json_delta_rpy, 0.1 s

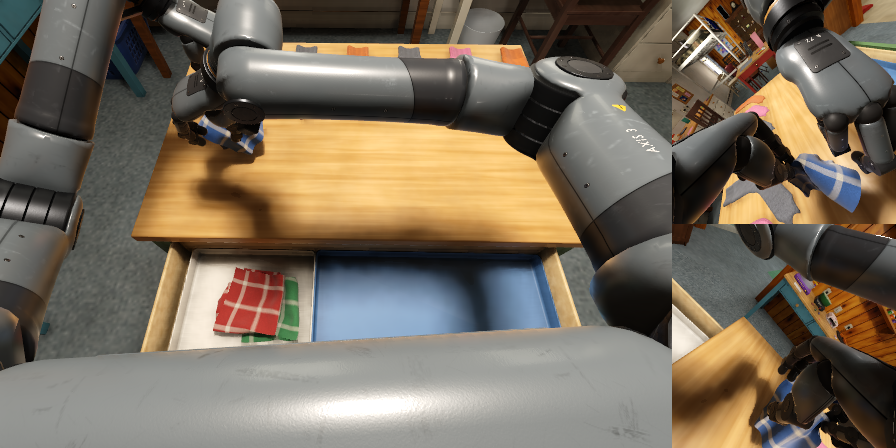R 504 177 252, 24 -1 -97, 7 100 1, 42, tips 17 17 123, 26 76 125, 6 76 124, -13 40 66. L 602 165 275, 1 0 -100, 4 100 0, 0, tips 16 -35 124, 24 -50 125, 6 -48 125, -14 -43 56. Base. Head -3 63. Camera 113 -4 661, 45 -3 -89, -6 -100 0

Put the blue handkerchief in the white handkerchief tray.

{}
